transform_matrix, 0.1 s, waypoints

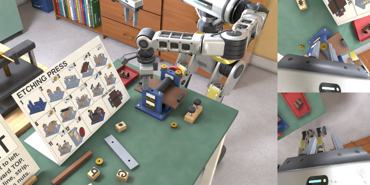R 305 -235 1042, 0 0 -100, 0 -100 0, 48. L 498 79 970, 0 0 -100, -61 -79 0, 25. Base. Camera 1111 743 1761, -48 -55 -68, -75 66 0
right matrix: 1.000 -0.001 0.000 0.305 -0.001 -1.000 0.005 -0.235 0.000 -0.005 -1.000 1.042; gripper: 0.048
left matrix: 0.791 -0.611 0.003 0.498 -0.611 -0.791 0.002 0.079 0.001 -0.004 -1.000 0.970; gripper: 0.025
base: 0.000 0.000 0.000

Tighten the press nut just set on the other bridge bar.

right matrix: 1.000 -0.001 0.000 0.304 -0.001 -1.000 0.005 -0.235 0.000 -0.005 -1.000 1.042
left matrix: 0.786 -0.618 0.003 0.498 -0.618 -0.786 0.002 0.079 0.001 -0.004 -1.000 0.971; gripper: 0.000
